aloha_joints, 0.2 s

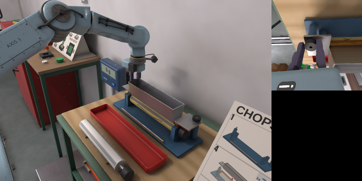R joints -29 69 -40 55 18 80 141, 726 160 117, 0 0 -100, 18 -98 0, 29. Torso joints 579. Base. Camera 213 -495 533, 53 69 -49, 79 -61 1
[-0.500, 1.211, -0.695, 0.952, 0.311, 1.397, 2.461, 0.41, 0.579, 0.000, 0.000, 0.000]

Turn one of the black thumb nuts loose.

[-0.492, 1.208, -0.672, 0.945, 0.291, 1.393, 2.382, 0.00, 0.579, 0.000, 0.000, 0.000]
